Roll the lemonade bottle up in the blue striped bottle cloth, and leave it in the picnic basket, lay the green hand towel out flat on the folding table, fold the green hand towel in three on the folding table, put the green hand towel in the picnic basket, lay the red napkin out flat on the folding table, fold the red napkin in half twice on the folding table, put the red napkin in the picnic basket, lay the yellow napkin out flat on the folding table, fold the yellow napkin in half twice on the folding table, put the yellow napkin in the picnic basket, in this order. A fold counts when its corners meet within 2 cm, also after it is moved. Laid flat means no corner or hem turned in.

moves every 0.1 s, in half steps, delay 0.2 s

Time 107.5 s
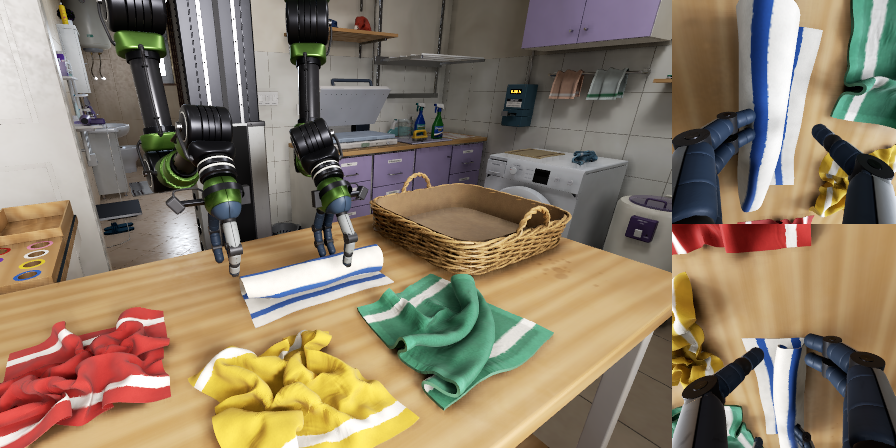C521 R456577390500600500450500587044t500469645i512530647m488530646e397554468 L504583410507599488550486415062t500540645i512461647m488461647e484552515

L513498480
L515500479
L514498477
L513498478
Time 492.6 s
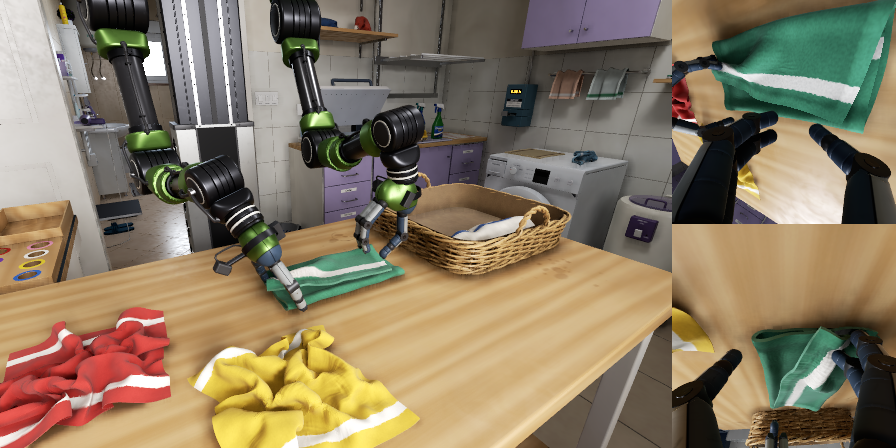C521 R480594393532592523442500582108t500444645i512578645m488561647e395552459 L521580413456588482582547532034t500537646i512485646m488486647e494543492

R498508500
R498506500501500496500
hold
hold
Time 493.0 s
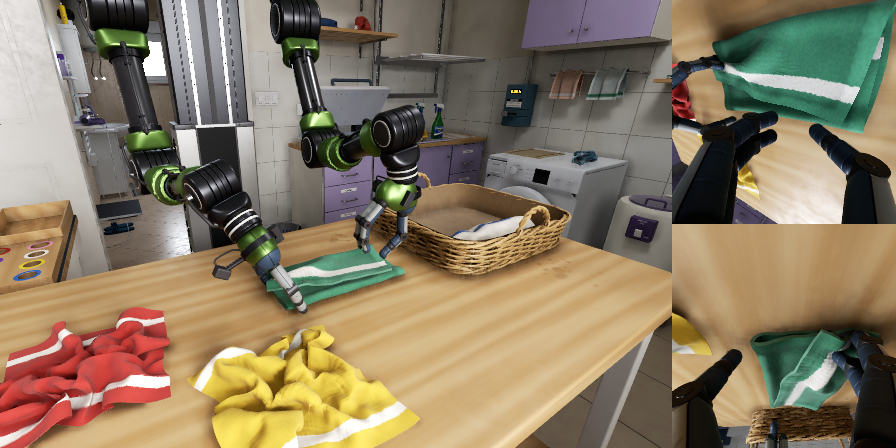C521 R480595393534591524442500582108t500444645i512578645m488561647e394552459 L521580413456588482582547532034t500537646i512485646m488486647e494543492

Rm500499500
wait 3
R501504504498500500500
R501506504496500503500
R501508504
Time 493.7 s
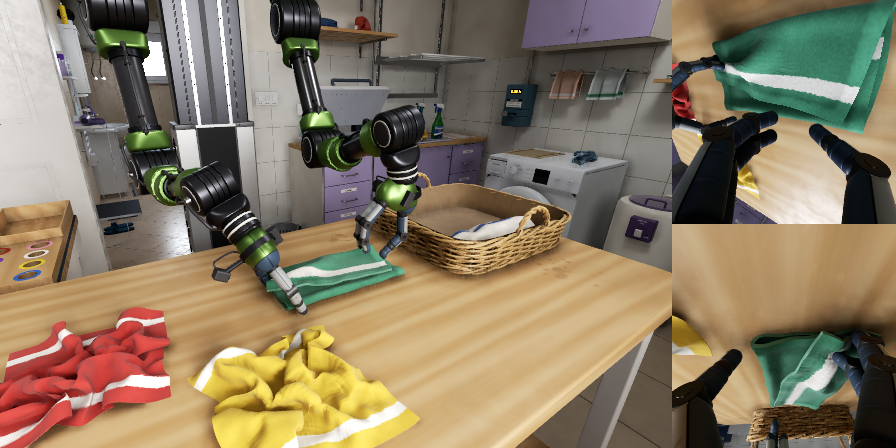C521 R480595393535590525442500582109t500444645i512579644m488562646e394552459 L521580413456588482582548532034t500537646i512485646m488486647e494543492

hold
hold
hold
Rm500483501
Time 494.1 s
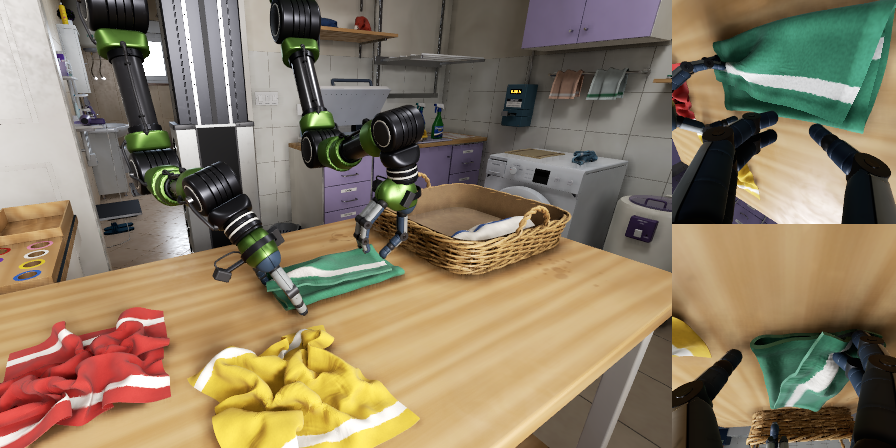C521 R480596393533591524442499582109t500444645i512579644m488562646e394552459 L521580413456588482582547532034t500537646i512485647m488486647e494543492

Rm500478502
Rm500478502
Rm500478500
Rm500481499
